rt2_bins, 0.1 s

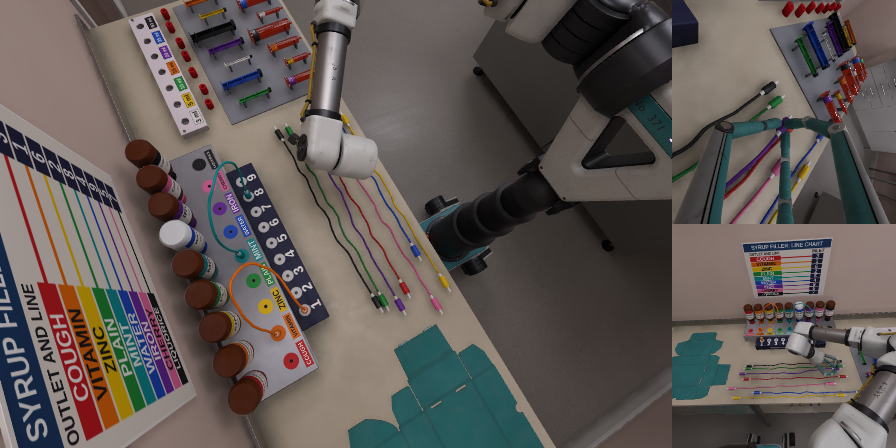R 434 -428 51, -1 -70 -71, -87 -35 35, 9, tips 0 -11 198, 6 3 198, -11 9 199. Base. Camera 624 -16 784, -18 -20 -96, -88 48 7

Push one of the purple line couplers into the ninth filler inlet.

0 129 129 131 130 124 126 255 128 128 128 128 128 128 128 128 128 128 128 128
